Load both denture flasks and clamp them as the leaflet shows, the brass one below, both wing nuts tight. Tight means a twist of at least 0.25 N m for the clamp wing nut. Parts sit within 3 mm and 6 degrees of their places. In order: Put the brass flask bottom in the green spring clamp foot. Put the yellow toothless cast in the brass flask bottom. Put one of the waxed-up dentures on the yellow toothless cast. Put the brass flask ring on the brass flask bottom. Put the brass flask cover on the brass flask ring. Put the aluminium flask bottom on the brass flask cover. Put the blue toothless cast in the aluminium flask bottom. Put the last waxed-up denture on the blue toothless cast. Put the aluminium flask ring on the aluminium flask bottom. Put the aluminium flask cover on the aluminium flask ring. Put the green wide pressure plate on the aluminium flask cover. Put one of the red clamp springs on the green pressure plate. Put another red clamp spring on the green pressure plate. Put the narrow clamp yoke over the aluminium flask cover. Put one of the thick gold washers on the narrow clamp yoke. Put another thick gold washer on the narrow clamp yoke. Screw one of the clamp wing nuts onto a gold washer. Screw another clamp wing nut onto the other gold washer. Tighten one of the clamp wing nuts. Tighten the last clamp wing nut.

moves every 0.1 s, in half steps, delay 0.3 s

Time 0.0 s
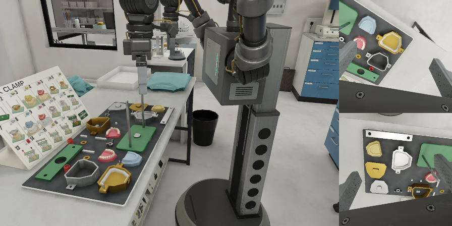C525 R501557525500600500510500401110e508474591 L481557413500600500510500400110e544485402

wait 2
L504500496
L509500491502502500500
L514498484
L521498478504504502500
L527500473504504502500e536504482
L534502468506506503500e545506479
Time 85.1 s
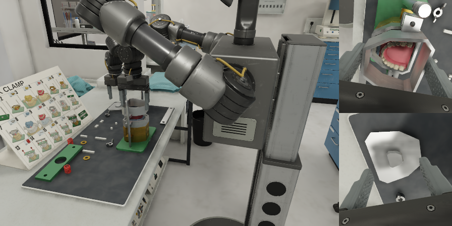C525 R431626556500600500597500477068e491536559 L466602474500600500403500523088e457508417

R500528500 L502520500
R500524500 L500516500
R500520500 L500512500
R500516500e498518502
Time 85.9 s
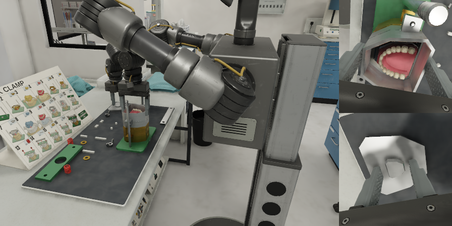C525 R431635556500600500597500477041e490543559 L466607474500600500403500523088e455511418

hold
hold
R500500500500500500460 L500500500500500500512
hold
hold
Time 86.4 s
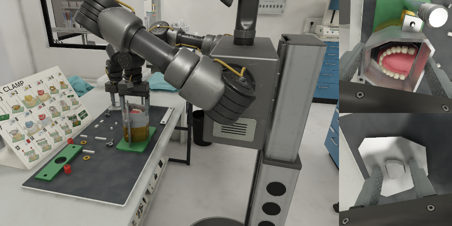C525 R431635556500600500597500477041e490543559 L466607474500600500403500523088e455511418

hold
hold
hold
R499486494 L500486500
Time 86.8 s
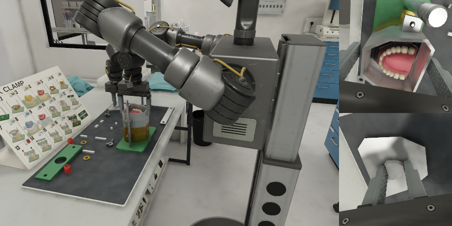C525 R431635556500600500597500477026e490543559 L466607474500600500403500523100e455511418

R496464483 L496460500
R490436465 L472442495
R485412442 L433444484
R481402425 L400466476
R477402419 L380494474502502500500e487504472
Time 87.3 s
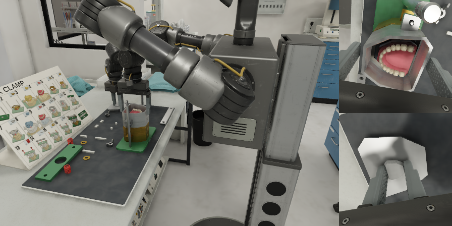C525 R431631554500600500597500476026e490539558 L465603474500600500403500523100e457508416

R479408419 L376514473e484516482
R484408418e491440426 L376520475e483524492
R498414411e500440436 L378522474502500500500e484530500
R517426403e510438453 L378522472
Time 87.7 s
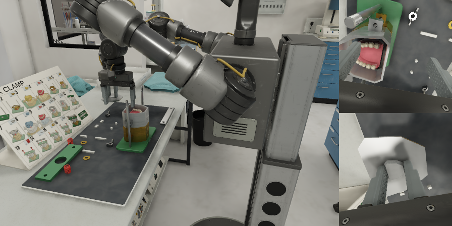C525 R427615542500600500597500477026e488531550 L448597471500600501403500523100e456507411

R542448400e519442478 L384526458502500502500
R562468401e522450499 L392530443e474546483
R578486404e523458507 L414538423502502502500e467550454
R583494407e519468506 L437542404504502502500e464546425
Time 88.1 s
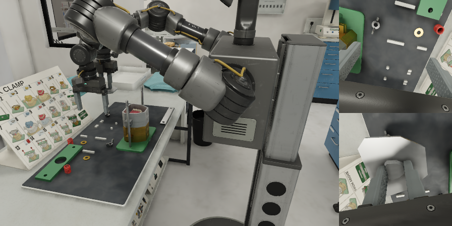C525 R428597522500600500597500477026e489516537 L421602464501600502403501524100e452514411

R588498406e512478499 L458552394e470540410
R588498406e507486493 L472566396502500500500e473548408
R588500406e500490484 L483574421e478558429
R585502409e495494475 L491570457e483552460
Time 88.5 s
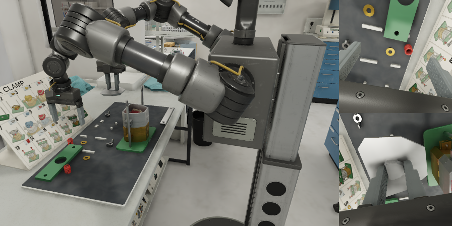C525 R442594503499600500597501476026e492509538 L405609449501600504403500525100e445523399

R576506420e491500471 L498554486
R560512439e491504473 L500530498
R539514460
R518512482 L500502500
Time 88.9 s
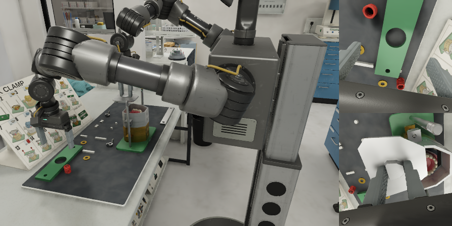C525 R459594484499600500597501477026e492508534 L401623435501600504403500525100e441533389

R505506495
hold
hold
hold
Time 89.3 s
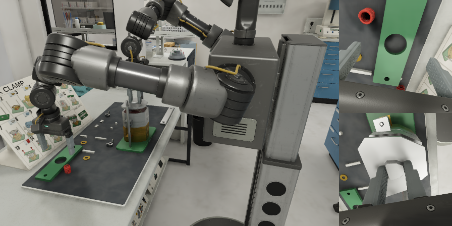C525 R466597477500600500597500477026e491509531 L401626435501600504403500525100e441534389

hold
hold
R502506500 L500504500500500500473
R502512500 L500510498
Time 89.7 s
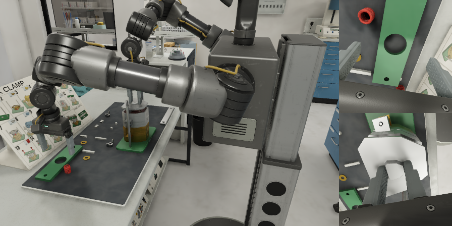C525 R466597477500600500597500477026e491509531 L401626435501600504403500525100e441534389

R502516500 L502520498
R500514498 L502528500
R500514498 L502532502
R500512500 L500534502
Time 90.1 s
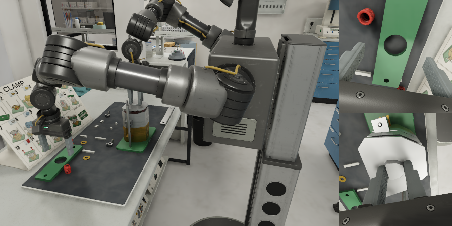C525 R466599477500600500597500477026e490510531 L401628435501600504403500525074e441535389

L500530502
R500500500 L500524502
L502518500
L500512500
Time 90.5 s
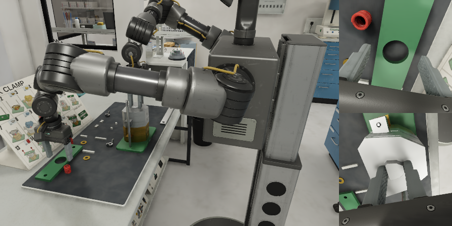C525 R466601477500600500597500477026e489512531 L401634435501600504403500525073e440540390

L500506500
hold
hold
R502500500500502500514 L500500500500500500460
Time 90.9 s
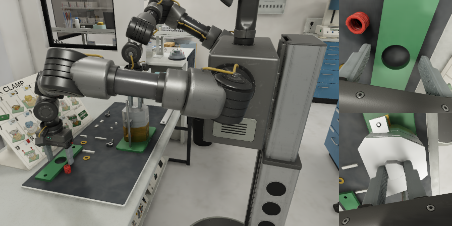C525 R466601477500600500597500477026e489512531 L402637435501600504403500525073e440542390

L500500500500500500460
R500500500500500500500 L500500500500500500460
L502500500500500500460
L500500500500500500490
L500500500500500500490
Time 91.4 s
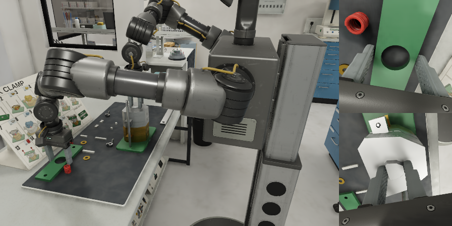C525 R466601477500600500597500476026e489512531 L401637435501600504403500525058e440542390

L500500500500500500490
hold
R500496500 L502496500
R502474502 L502472502
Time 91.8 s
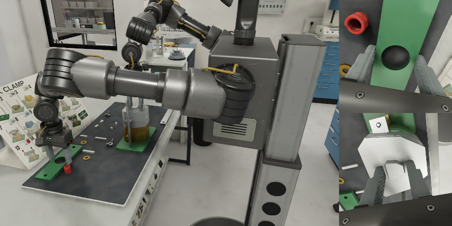C525 R466601477500600500597500476040e489512531 L401637435501600504403500525058e440542390

R504446504 L507440505
R510418521 L522402517e513434495
R521406543e559426533 L543378527e519418496
R532422574e572428557 L560374539e524416501
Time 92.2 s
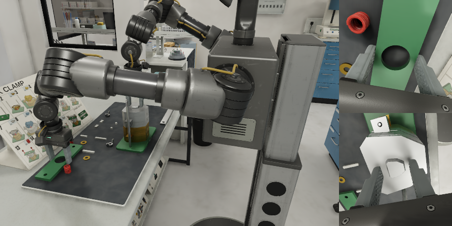C525 R466597477500600500597500476040e491509532 L401633435501600504403500525058e440539390

R541450599e569452581 L569382544498500500500e525422507
R543480614e561484600 L573390549e527428513
R543500616e556502603 L571394551e530428518
R543516616e555514601 L575396551e541418525
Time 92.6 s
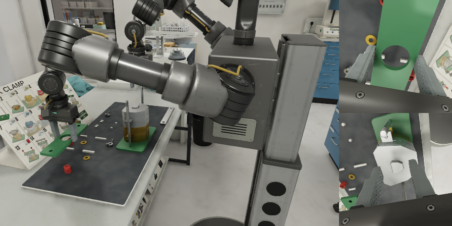C525 R471582490500600500597500476040e503497543 L412610442500600504403499525058e444523389

R545526614e555522597 L580398552498500500500e545418529
R545540610e552532591 L590410557e546424536
R542550604 L597426562e549432542
R539560599 L603450568498500500500e543448547
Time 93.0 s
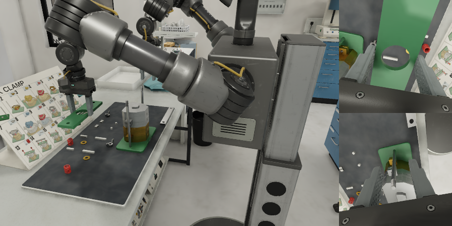C525 R479584513500600500597500476040e515499563 L426591451501600503403500524058e452508394

R537566597 L608470571e534468556
R537572597502498500500 L612486574498500500500e527482564
R535570593 L610496571498500500500e526490568
R531556576 L592504559e519498561
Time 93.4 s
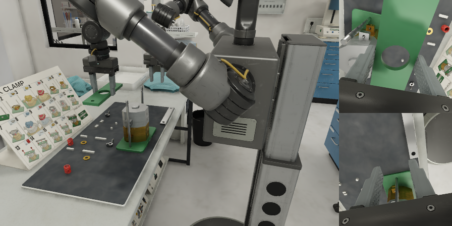C525 R487595533500600499597500476040e525508580 L446580464500600501403500524058e460498403

R523540557 L566510542e513504546
R512522532 L534510520e505506525
R505510511 L511506505e501504510
Le500502502
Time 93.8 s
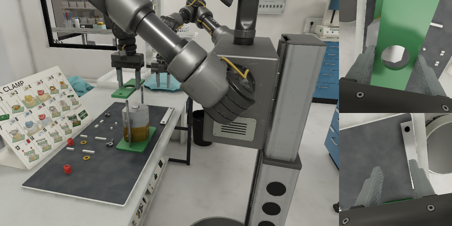C525 R493607550500600500597500477040e533518591 L464581477500600500403500524058e463497414

hold
hold
hold
hold
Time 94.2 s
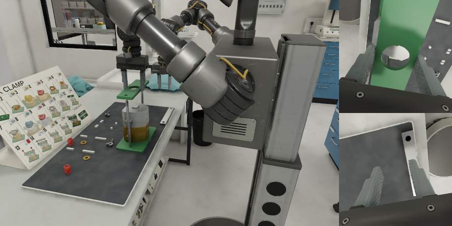C525 R494609551500600500597500477040e535520592 L466583477500600500403500524058e463498416

R500498500
hold
L502496496
hold
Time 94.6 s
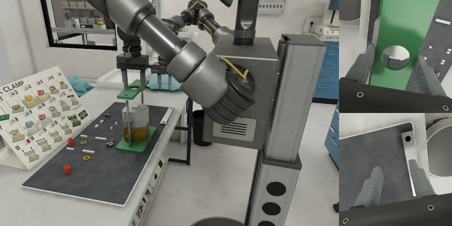C525 R494609551500600500597500477040e535520592 L466583477500600500403500524058e463498416

hold
hold
L502500500
L504506500
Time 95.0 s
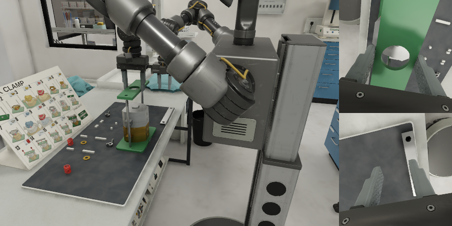C525 R494608551500600500597500477040e535520592 L466583477500600500403500524058e463498415

L504512500
L502520500
L500538500
L500554498
L500560498
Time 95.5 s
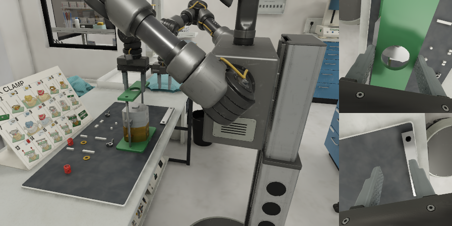C525 R494608551500600500597500477040e535520592 L466585477500600500403500524058e462500416

L502554500e484530514
L502540500e490522513
L502522498e495514509
Le498506502
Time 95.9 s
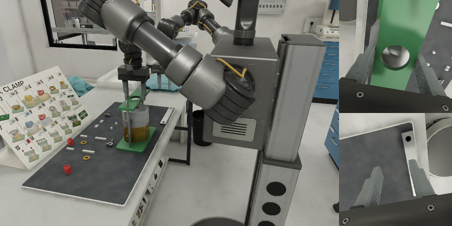C525 R494608551500600500597500477040e535519592 L466597477500600501403500524058e458508418

hold
hold
L502500498500500500512
hold
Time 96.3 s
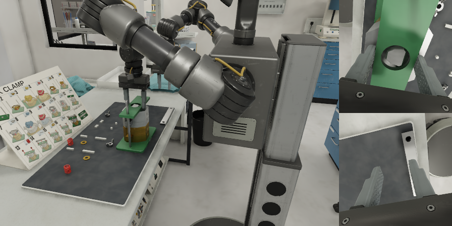C525 R494608551500600500597500477040e535519592 L466601477500600500403500524058e457509420

hold
L500500500
L498486500
L498458500
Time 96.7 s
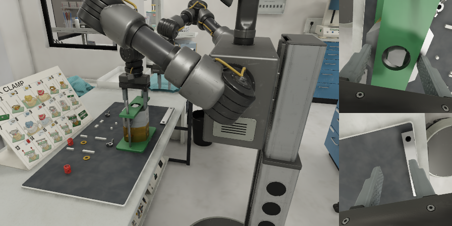C525 R494608551500600500597500477040e535519592 L466601477499600500403500524070e457509420

L489426489
L473404471e524440450
L450412446e516444429
L425442423e502466418
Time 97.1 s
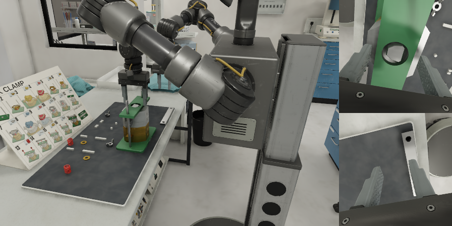C525 R494608551500600500597500477040e535519592 L465594477500600500403500524070e459505417

R498500498 L410478409e486492414
L405504404e482506415
L406524406
L412544411
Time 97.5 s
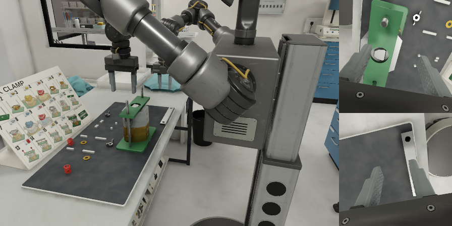C525 R494608551500600500597501477040e535519592 L452581463500600500403500524070e460498402

L421566418
L426584425
L432594430e467558458
L435598434e470558464
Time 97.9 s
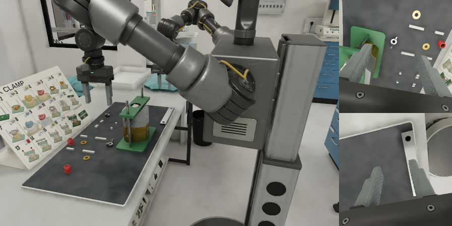C525 R494608551500600500597500477040e535520592 L435589445500600500403500524070e454504388

L437598436e471562468
L437600436e471574468
L444592443e473578469
L459578457
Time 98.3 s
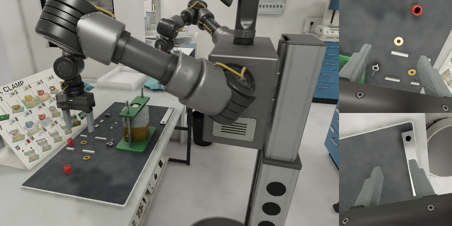C525 R494608551500600500597500477040e535519592 L421609432500600500403500524070e448516380

L475552475
L491526491
L498508500
hold
